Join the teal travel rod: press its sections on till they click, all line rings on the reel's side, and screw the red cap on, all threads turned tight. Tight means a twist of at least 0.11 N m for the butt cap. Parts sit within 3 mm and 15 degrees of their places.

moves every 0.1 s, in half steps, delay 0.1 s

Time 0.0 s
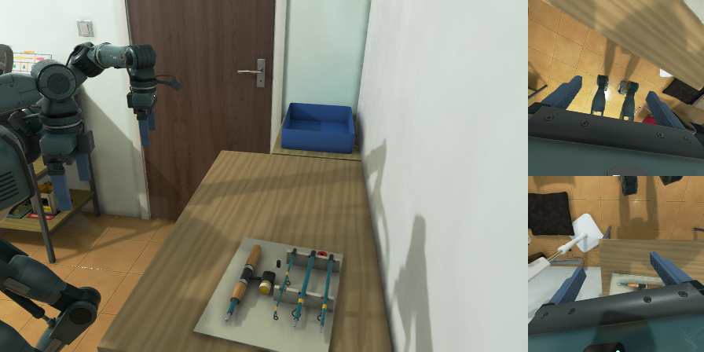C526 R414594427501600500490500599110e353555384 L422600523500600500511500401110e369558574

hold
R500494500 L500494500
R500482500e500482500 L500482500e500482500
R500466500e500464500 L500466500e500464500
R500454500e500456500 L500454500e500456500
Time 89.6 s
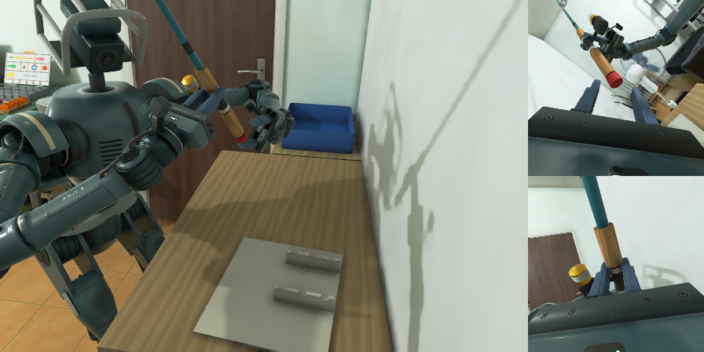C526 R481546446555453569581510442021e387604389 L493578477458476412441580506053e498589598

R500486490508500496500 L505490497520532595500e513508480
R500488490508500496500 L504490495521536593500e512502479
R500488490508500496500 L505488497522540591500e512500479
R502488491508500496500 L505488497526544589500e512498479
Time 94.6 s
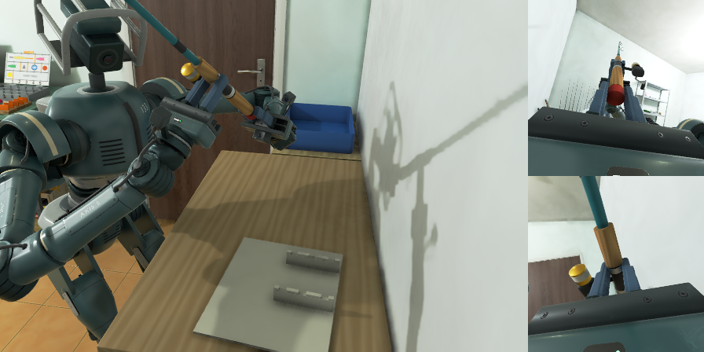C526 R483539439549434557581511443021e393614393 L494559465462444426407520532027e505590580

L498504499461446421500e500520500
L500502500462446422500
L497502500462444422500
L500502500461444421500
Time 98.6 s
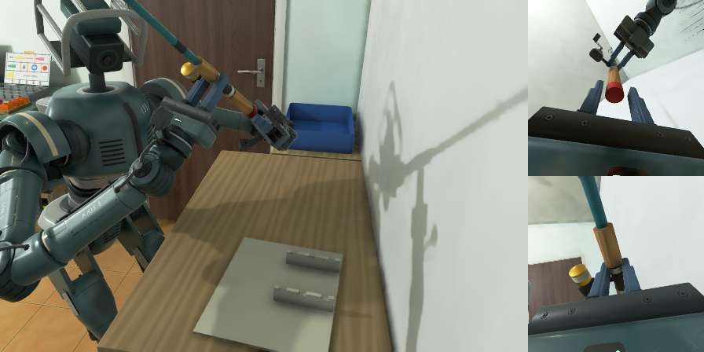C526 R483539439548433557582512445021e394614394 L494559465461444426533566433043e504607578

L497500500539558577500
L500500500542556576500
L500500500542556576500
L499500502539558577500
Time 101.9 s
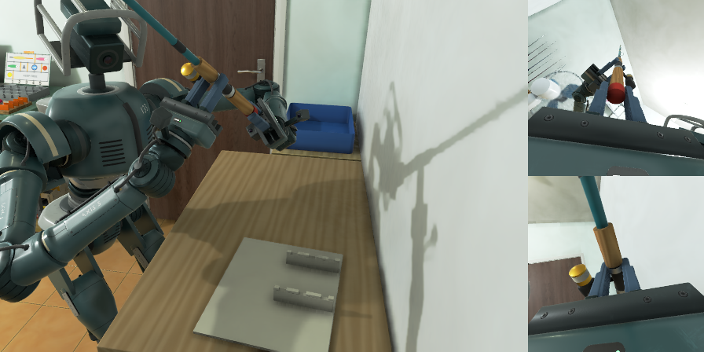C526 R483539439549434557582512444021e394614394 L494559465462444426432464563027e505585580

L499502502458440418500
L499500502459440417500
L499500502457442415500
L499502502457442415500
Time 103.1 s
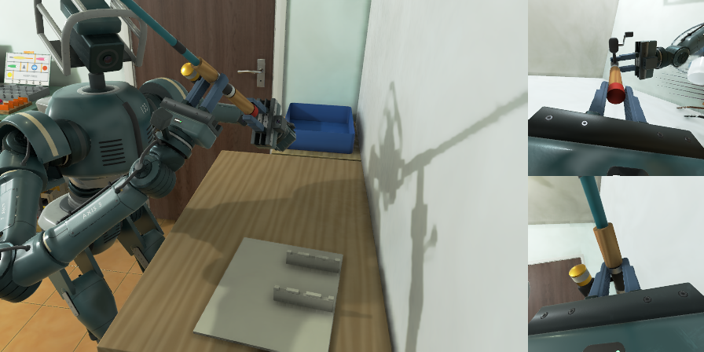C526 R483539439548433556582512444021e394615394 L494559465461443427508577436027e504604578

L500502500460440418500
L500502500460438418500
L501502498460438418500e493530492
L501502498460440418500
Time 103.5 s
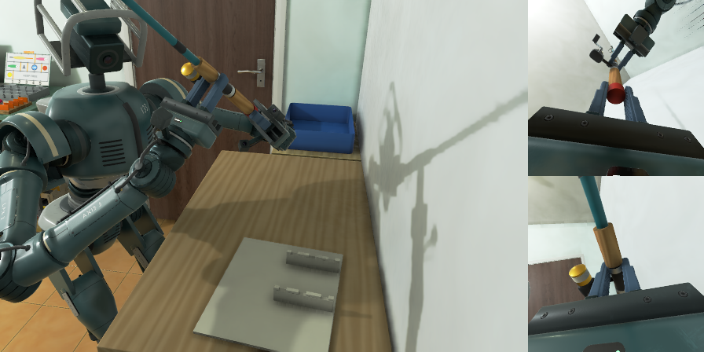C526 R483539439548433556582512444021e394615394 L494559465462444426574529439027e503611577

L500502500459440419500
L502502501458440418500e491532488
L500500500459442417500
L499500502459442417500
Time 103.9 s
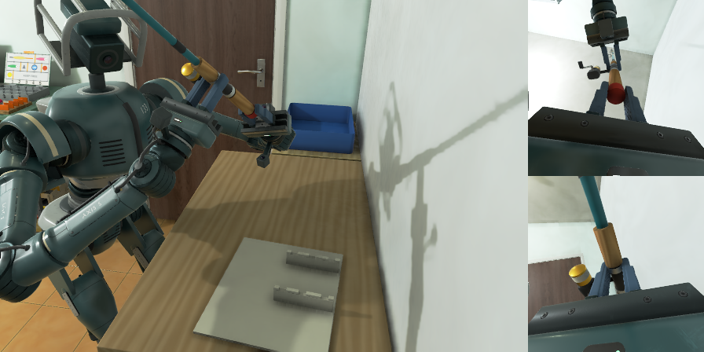C526 R483539439549433556582511443021e394615394 L494559465462444426591462482027e501619574

L499502502463448425500
L499502502470458438500
L499502502481472457500
hold
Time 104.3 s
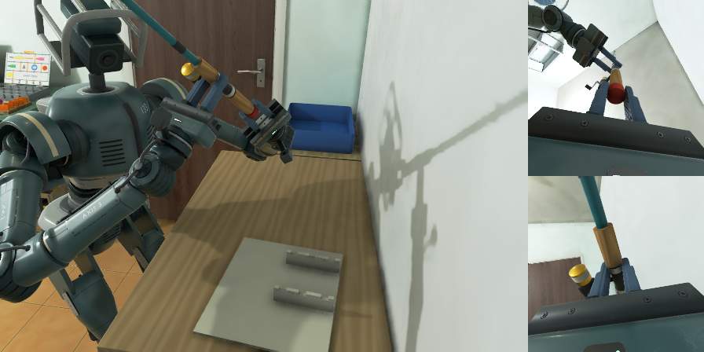C526 R483539439549433556582512443021e394615394 L494559465462444426564427523027e498625570

L499502502499500494500
hold
hold
L499500502503502500516
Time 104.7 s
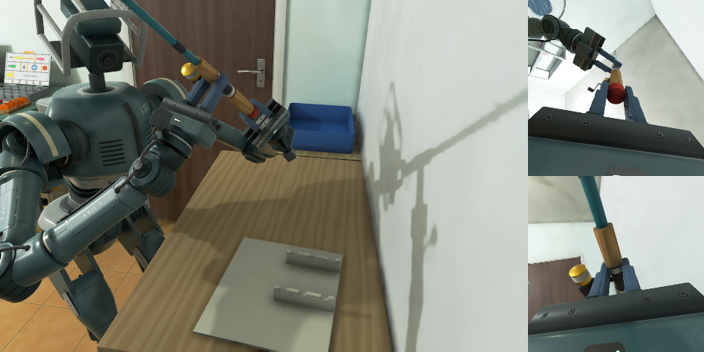C526 R483539439549433556582512444021e394615394 L494559465462444427563426525027e498626570

hold
L499500502
L500500500501502498500
L498500499505510509500
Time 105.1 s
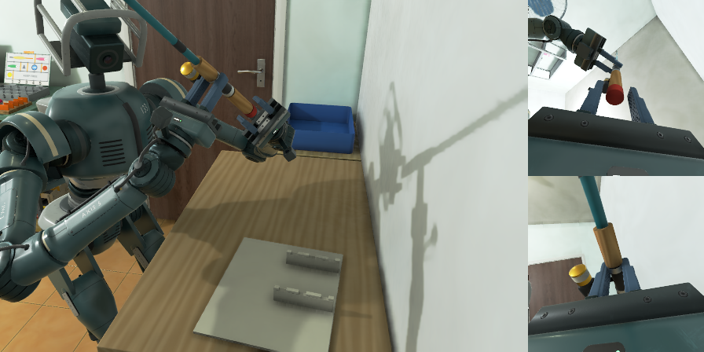C526 R483538439548433557582512445021e394614394 L494559465462444426563426524043e498625570

L497498500515524530500e508480509
L497498500526538551500
L497498500535550569500
L498500499540558578500
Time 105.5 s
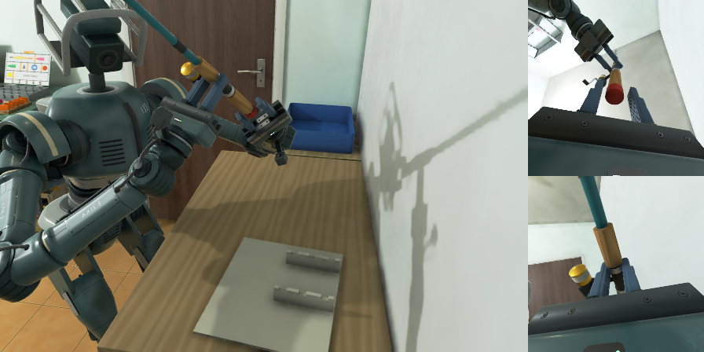C526 R483539439548433557582512445021e394614394 L494559465461444426587451492043e500620573

L500500500544560580500
L500500500542560579500e512458517
L499500502541560581500
L500500500541560581500
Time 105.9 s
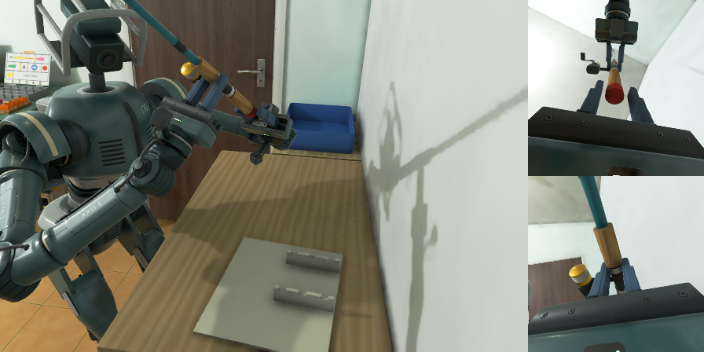C526 R483539439548433557582512445021e394614394 L494559465461444426577525441043e503612576

L500500500542560579500
L500500500542560579500
L499500502544558580500e507460511
L499500502544558580500
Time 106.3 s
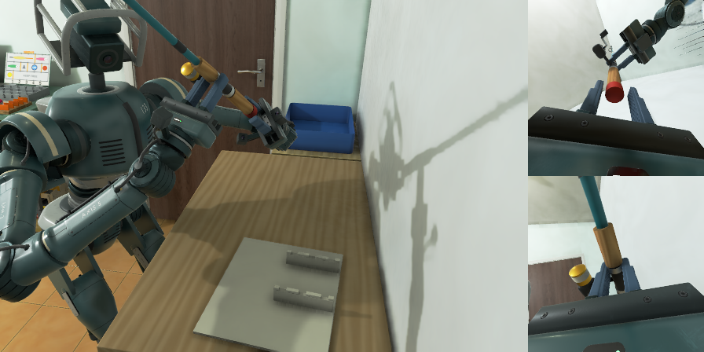C526 R483539439548433557582512445021e394614394 L494559465461445426515575436043e504604578

L499500502541560581500
L498500499541560581500
L498500499542560579500e503462505
L500498500542560579500
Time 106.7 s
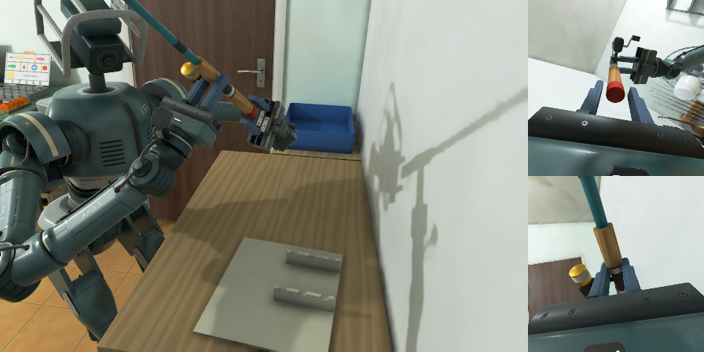C526 R483539439548433557582512445021e394614394 L494559465461444427443577472043e505597579

L500498500542558579500
L500500500544558580500
L499500502544560580500
Re500498500 L499500502542560582500e500468500
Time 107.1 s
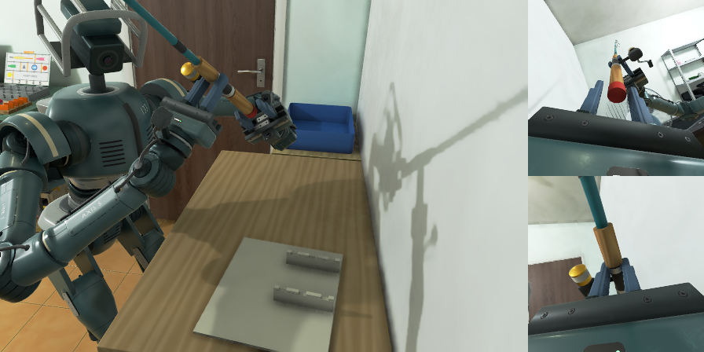C526 R483539439548433557582512445021e394614394 L494559465461445426409538519043e505591580

L500500500542560582500
L500500500541560581500
L500500500542560579500
L499500502544560580500e498472499
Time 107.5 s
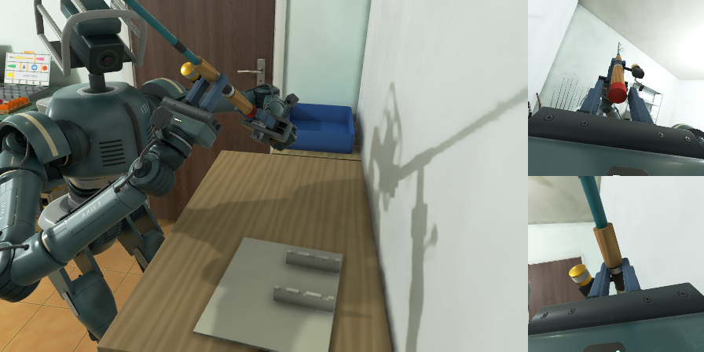C526 R483539439548433557582512445021e394614393 L494559465461445426432463564043e505586580

L497500500542558579500
L497498500537554573500
L500500500533546562500
L500500500522530540500
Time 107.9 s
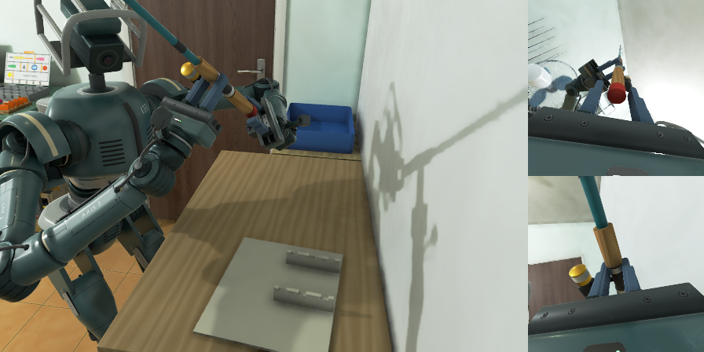C526 R483539439548433557582512445021e394614393 L494559465461445426482426565043e505581579

L500500500509512517500
hold
L500500500500500500500
L500500500500500500480
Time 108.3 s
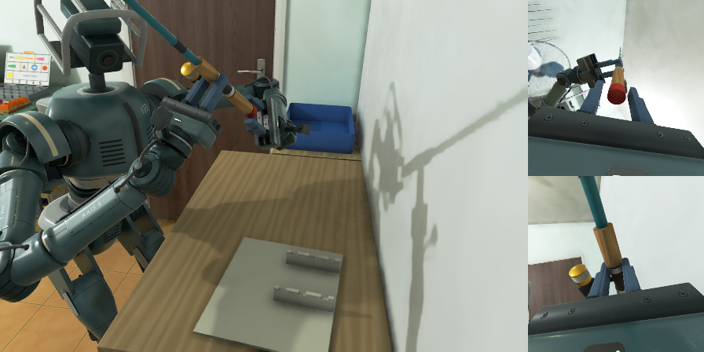C526 R483539439548433557582512445021e394614393 L494559465461445426492422563043e505581579

hold
hold
hold
hold
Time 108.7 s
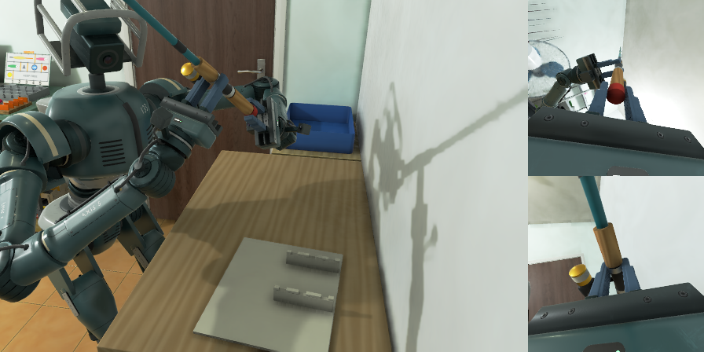C526 R483539439549434557582512444021e394614393 L494559465461444426492423563027e505581579

hold
L500500500494492488493
L498500499484478469504e500498500
L498500499473462448500
L497500500466450430500
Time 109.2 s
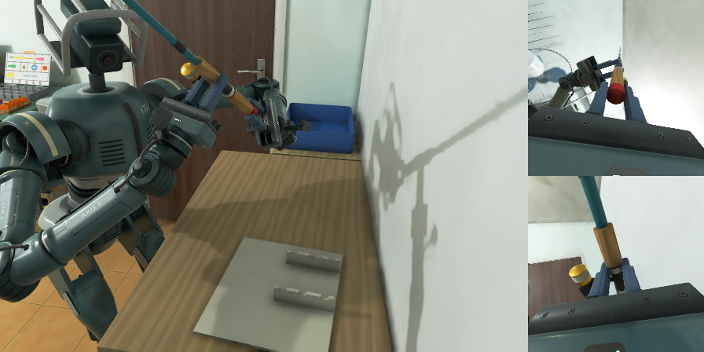C526 R483539439549434557582512444021e394614393 L494559465462444427465435568027e505582579

L499502502461442421500
L500502500458440418500
L498500499465450429500e501516498
L498500499477466451500
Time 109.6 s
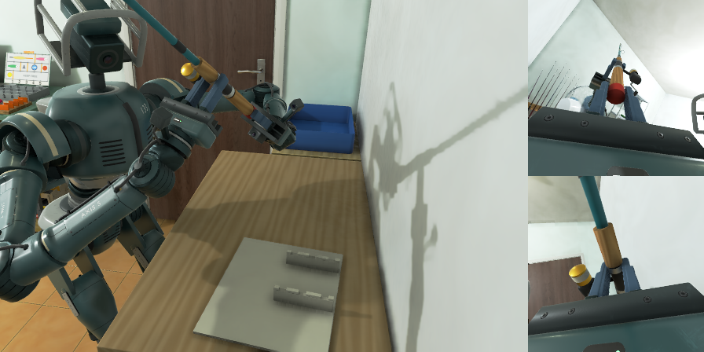C526 R483539439549434557582512444021e394614393 L494559465462444426418483555027e505587580

L497500500483478466500
L499502502485482470500
L500500500487482472500
L497500500487482472500
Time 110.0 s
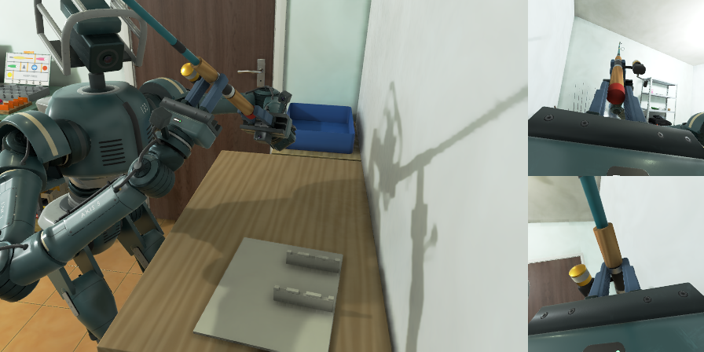C526 R483539439549434557582512444021e394614393 L494559465462444426408511538027e505590580

L497502500481474460500e501502498
L497502500468458437500
L500500500461446421500
L500500500459442417500
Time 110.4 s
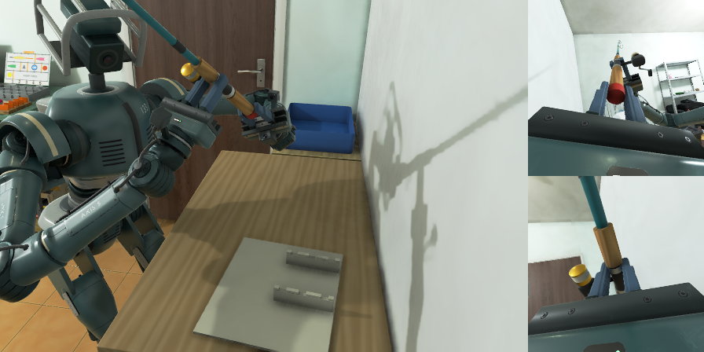C526 R483539439549434557582512443021e394614393 L494559465462444426417556500027e505593580

R499498502502498501500 L498502499459440417500e500520497
R499498502 L497502500459442417500
L497502500460442415500
L500502500462440416500
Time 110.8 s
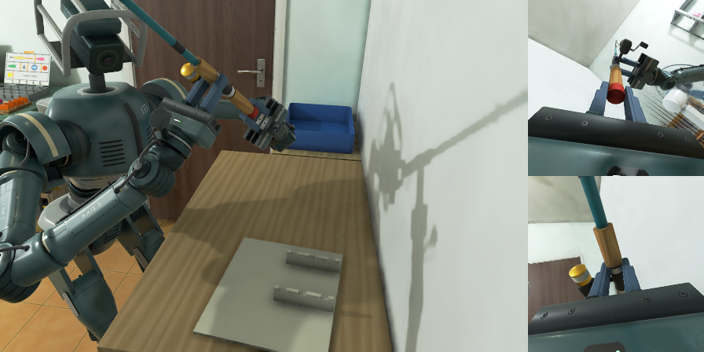C526 R483539439549433556582512443021e394615394 L494559465462443427465582454027e505600579

L500502500462440416500
L501502498462438416500
L501502498460438418500e495526493
L501502498460440418500
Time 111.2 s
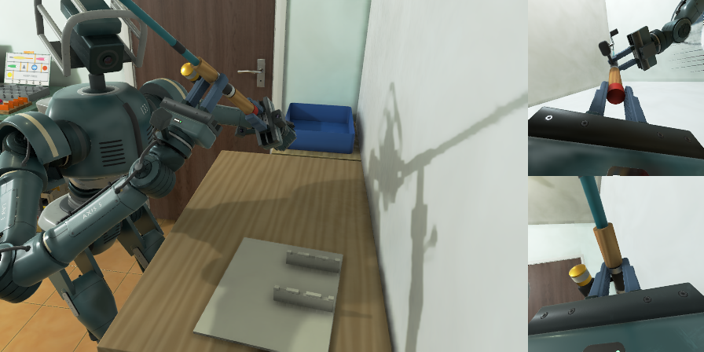C526 R483539439549433556582512444021e394615394 L494559465462444427549555432027e504607577

L500502500460440418500
L500502500460440418500
L500500500458438418500e493530489
L499500502458440418500
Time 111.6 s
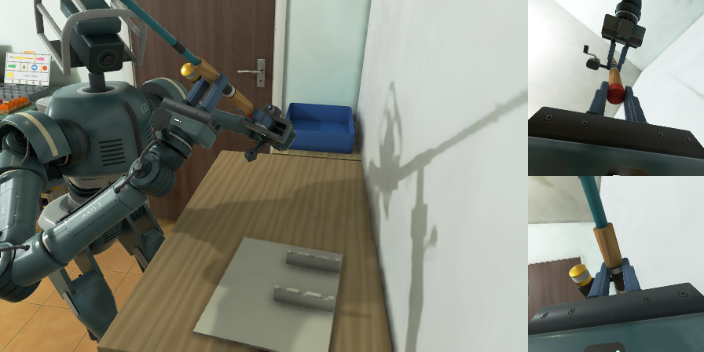C526 R483539439549433556582512444021e394615394 L494559465462444426589500454027e502615575

L499500502459440417500
L499500502459442417500
L499500502463448425500
L499500502470458438500
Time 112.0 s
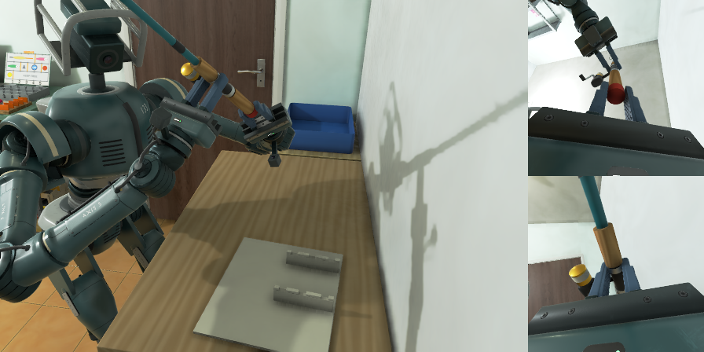C526 R483539439548433556582512444021e394615394 L494559465462444426579440506027e499623571

L499502502481472457500
L499502502493488479500
hold
hold
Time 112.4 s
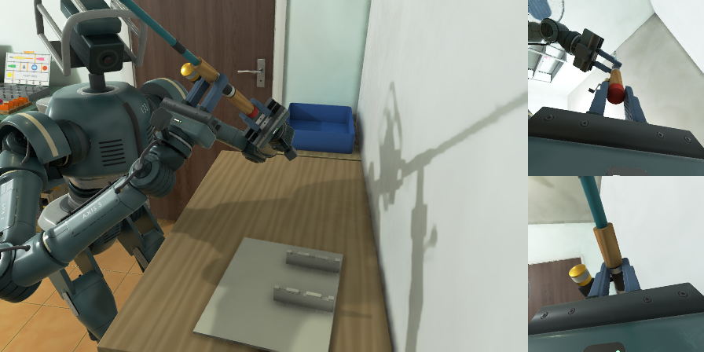C526 R483539439548433556582512444021e394615394 L494559465462444426559424528027e498626570

L500500500501502498516
hold
hold
hold
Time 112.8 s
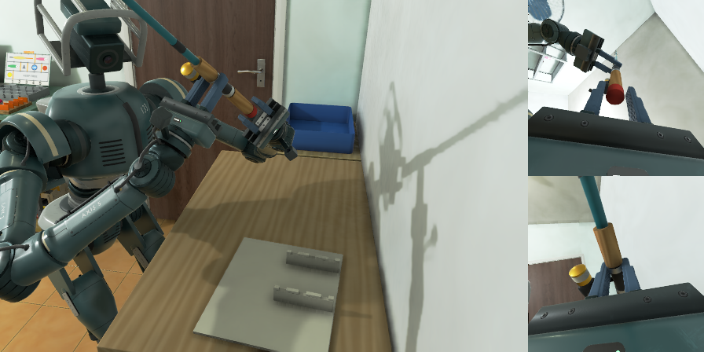C526 R483539439548434557582512444021e394614393 L494559465462444427559424527043e498625570

L497500500507510511500
L498500499518524529500
L498500499526538551500
L500500500535550569500
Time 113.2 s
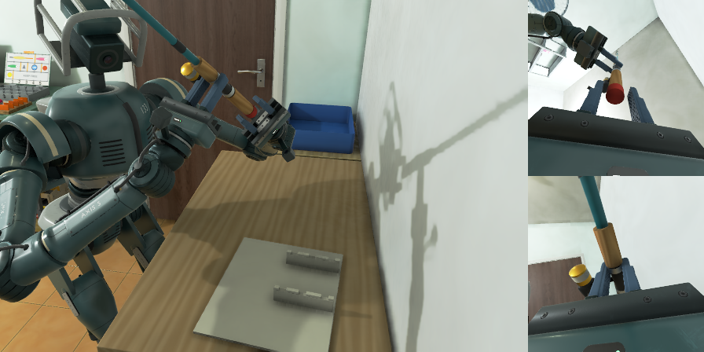C526 R483539439549434557582512444021e394614393 L494559465461445426572432513043e499622571

L499500502540558578500
L499498502542560582500e514460518
L498500499542560582500
L500500500542562582500
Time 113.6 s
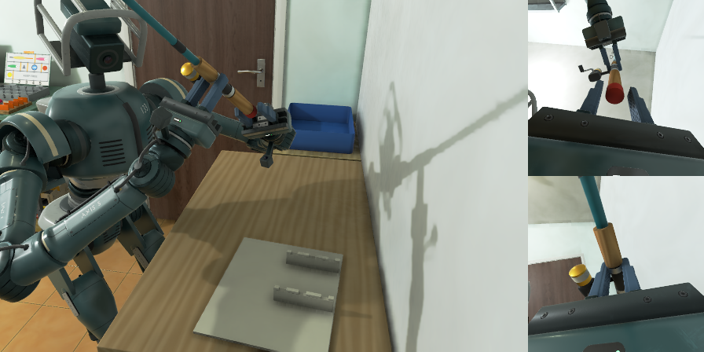C526 R483539439549434557582512444021e394614393 L494559465462445426592487462043e502615575

L500500500541562581500
L500500500544560580500e509456515
L499500502544560580500
L499500502541558581500
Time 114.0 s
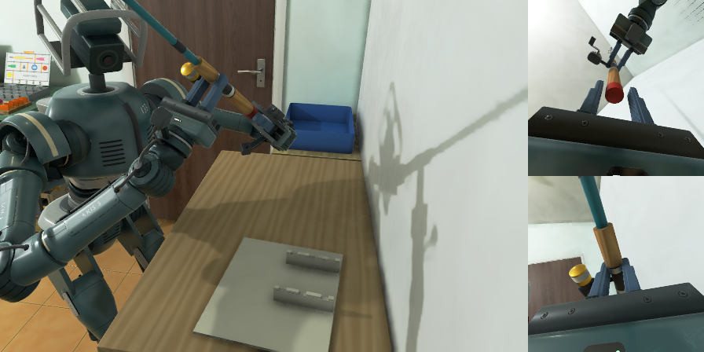C526 R483539439549434557582512444021e394614393 L494559465461445426553552433043e504606578

L498500499542560582500
L498500499542560579500
L499500502544560580500e505460504
L499500502542560582500
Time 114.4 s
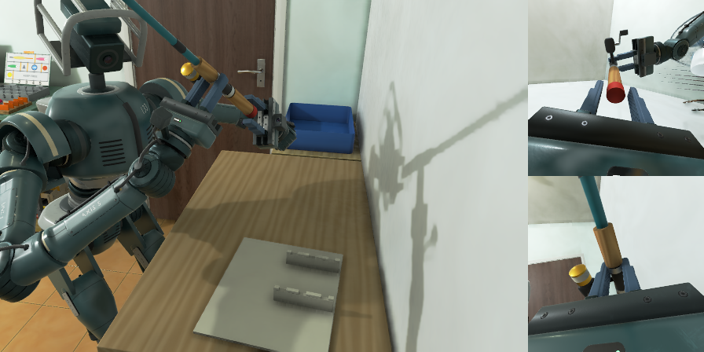C526 R483539439549434557582512444021e394614393 L494559465461445426470583453043e505599579

L500498500542560582500
L500500500542560579500
L500500500544560580500e502468501
L499500502544560580500
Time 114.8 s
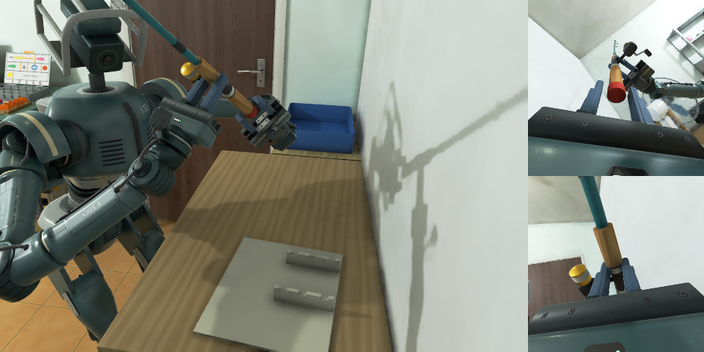C526 R483539439549434557582512444021e394614394 L494559465461445426420560498043e505593579

L499500502542560582500
Re500502500 L500500500542560582500e500470500
L500500500542560582500
L498498499542560582500
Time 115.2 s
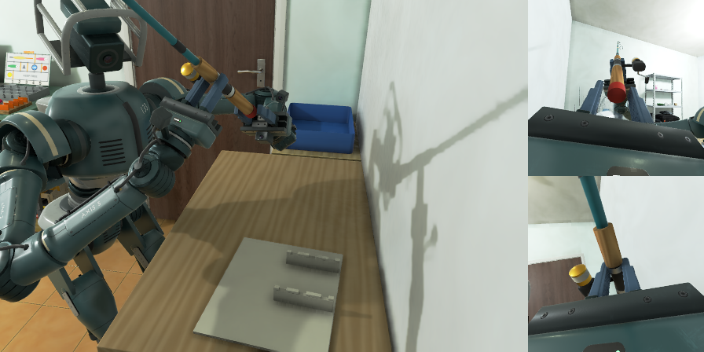C526 R483539439549434557582512444021e394614394 L494559465461444426412497548043e505587580

L497500500542560582500
L499500502542560579500e498474499
L500500500539556574500
L500498500533546562500
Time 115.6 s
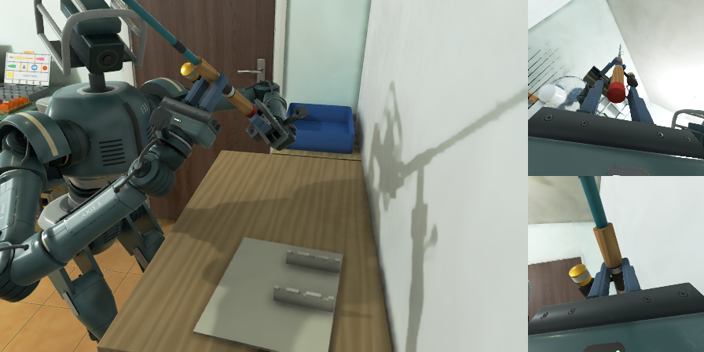C526 R483539439549434557582512444021e394614394 L494559465461444426461437568043e505582579

L500500500522530540500
L500500500509514517500
hold
L497500500500500500500
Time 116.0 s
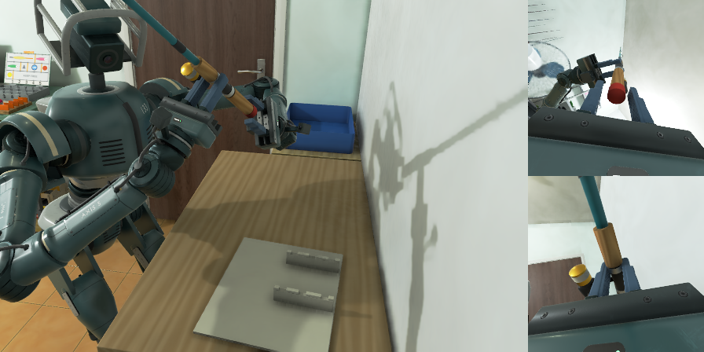C526 R483539439549434557582512444021e394614394 L494559465461445427492423563043e505581579

L499500502500500500480
hold
hold
hold
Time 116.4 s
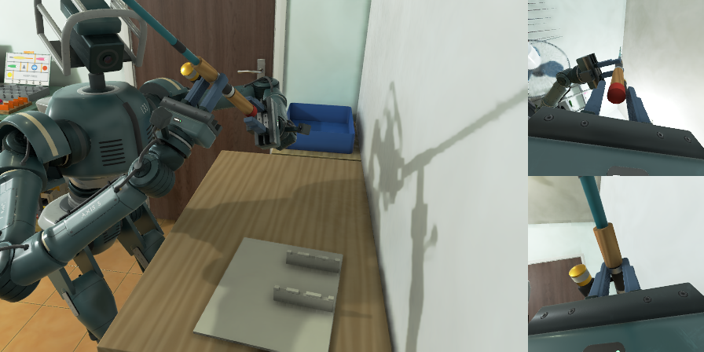C526 R483539439549434557582512444021e394614394 L494559465461445427492423563027e505581579

hold
hold
L498500499494490488494
L498500499484476469500e500502500
R502498501 L500502500473462448500
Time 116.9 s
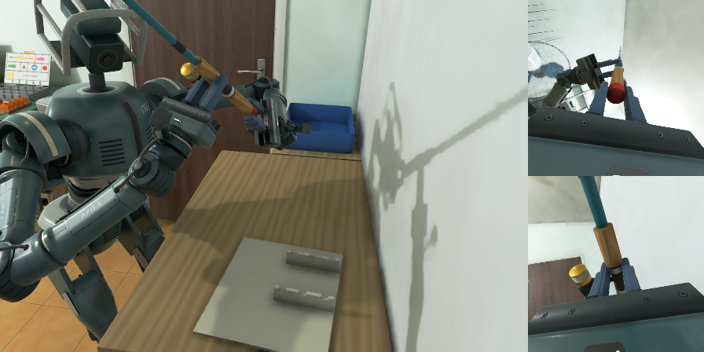C526 R482539439548433557582512444021e394614394 L494559465462444427484426565027e505582579

R500498500500500500500 L500500500504506508500
hold
hold
R499498502
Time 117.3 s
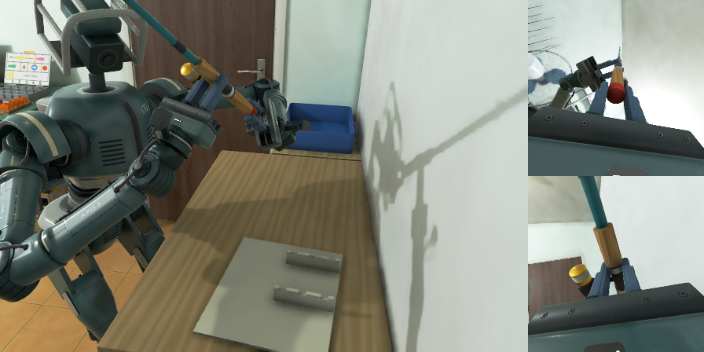C526 R483539439548434557582512444021e394614393 L494559465461444427483426566027e505582579

hold
L500500500500496497500
L500500500491486483500
L500500500483474466500
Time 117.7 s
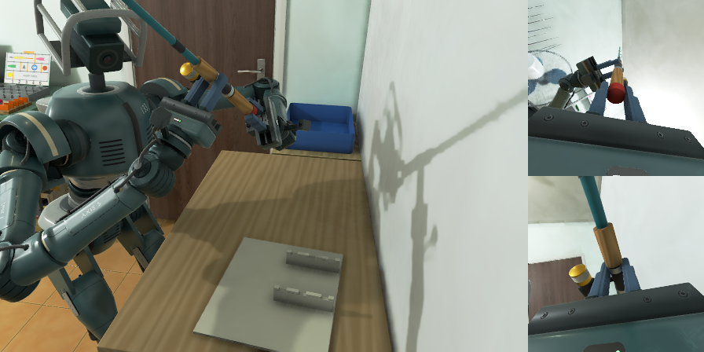C526 R482539439548433557582511444021e394614394 L494559465462443427477429567027e505582579

L500500500481470460500
L499500502481470460500
L500500500483474464500
L500500500488478470500
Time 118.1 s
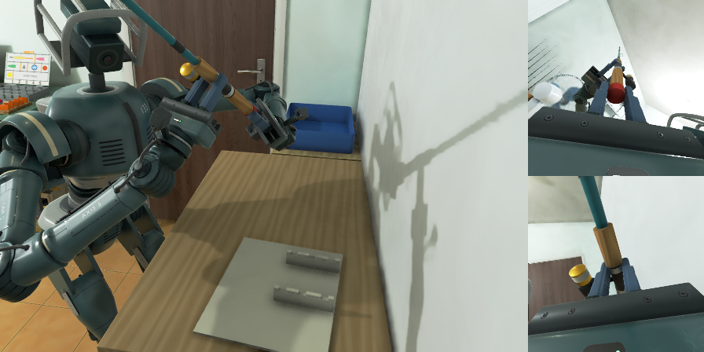C526 R482539439548433557582511444021e394614394 L494559465462443427444451567027e505585579

L500500500490484477500e500500500
L500502500494488482500
L498502499496492489500
hold
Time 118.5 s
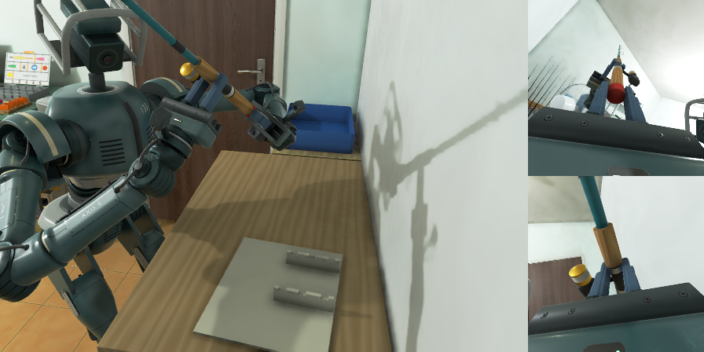C526 R482539439548434557582512444021e394614394 L494559465462443427432464563027e505586579

L500500500
hold
hold
L500500500502500501516
hold
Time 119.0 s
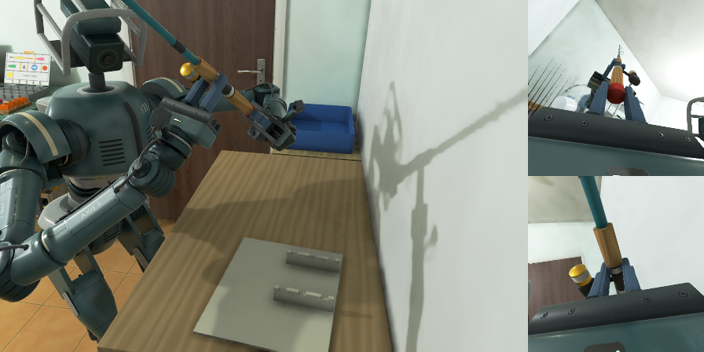C526 R482539439548433557582511444021e394614394 L494559465462444427432463563031e505586579

hold
hold
L499500502505508509500
L498498499515522527500
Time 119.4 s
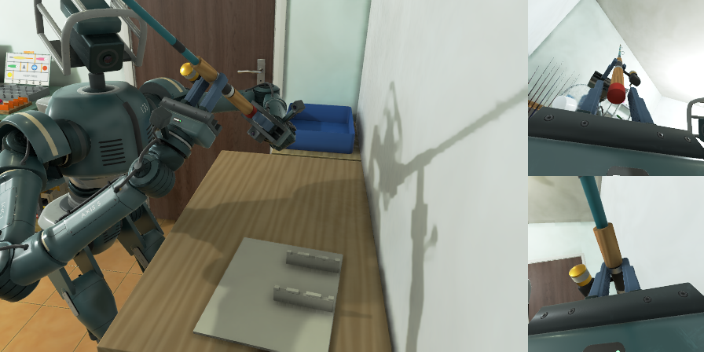C526 R482539439548434557582511444021e394614394 L494559465462444426435460564043e505586580

L498498499522534546500
L498500499531546560500e499478494
L500500500538554571500
L500498500537554573500
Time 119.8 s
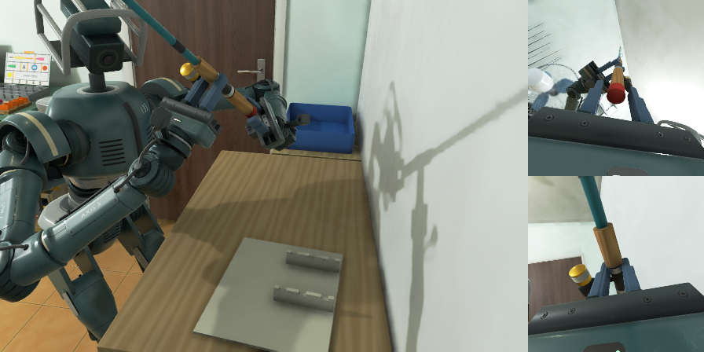C526 R482539439548434557582511444021e394614393 L494559465462444426490423563043e505582579

L499500502537554573500
L499500502539556574500e498480496
L500498500535550566500
L498498499529540556500
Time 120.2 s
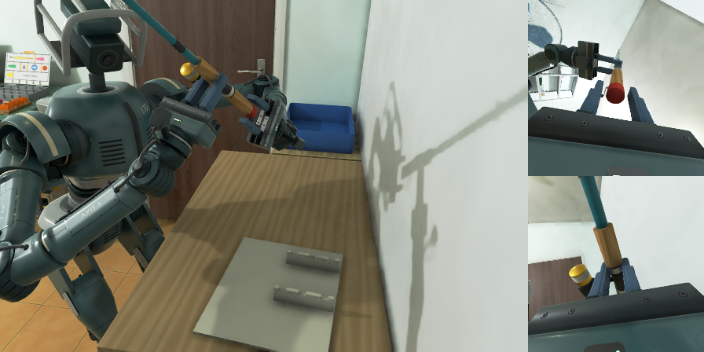C526 R482539439548434557582511444021e394614393 L494559465462444427552421533043e505578578

L500500500519526538500
L500500500508512516500
L500500500
hold
